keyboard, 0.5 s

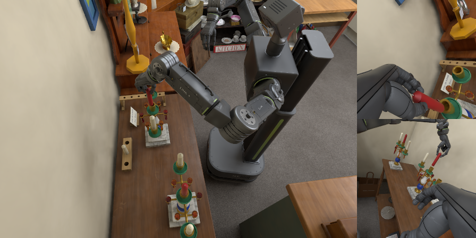R 167 619 911, 15 96 -23, -61 -9 -79, 50, tips 13 8 105, 20 71 106, 5 70 105, -9 34 55, -18 33 50. L -122 578 550, 0 100 1, 90 0 -44, 14, tips 13 -25 104, 20 -51 105, 6 -51 105, -9 -35 47, -18 -35 43. Base. Camera 951, 0 81 58, 100 0 0

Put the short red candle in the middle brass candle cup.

L> d3 f14 w10 j1 x14 thumb 1 0 0 ring 0 -1 -1
